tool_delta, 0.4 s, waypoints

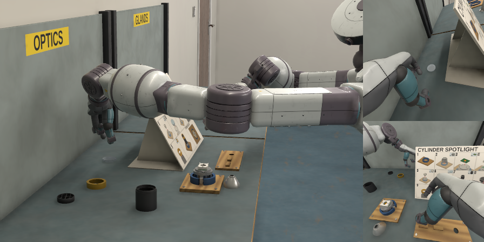R 133 457 1931, -17 84 -52, -95 -1 31, 42, tips 21 15 154, 21 101 155, 9 54 92. L -240 492 1863, 14 99 7, 44 0 -90, 33, tips 23 -22 138, 24 -95 139, 9 -55 92. Base. Camera 600, 0 22 97, 100 -1 0

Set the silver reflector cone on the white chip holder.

R500500500500500500501t500499500i500500500m500500500 L527411548495486550501t500500500i500500500m500500500 B500500500
